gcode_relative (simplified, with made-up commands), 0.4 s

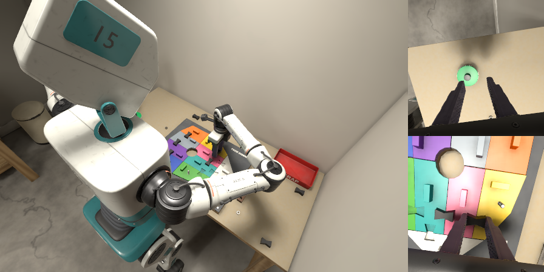R 448 -121 45, -1 0 -100, 100 6 -1, 37. L 379 390 137, 0 -1 -100, 100 6 0, 46. Base. Camera -92 -421 882, 52 38 -76, 63 -78 5

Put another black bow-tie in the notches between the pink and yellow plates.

T1 G91 G1 X-0.4 Y-0.2 Z-15.1 A0.1 B-0.2 C0.0 S27.0
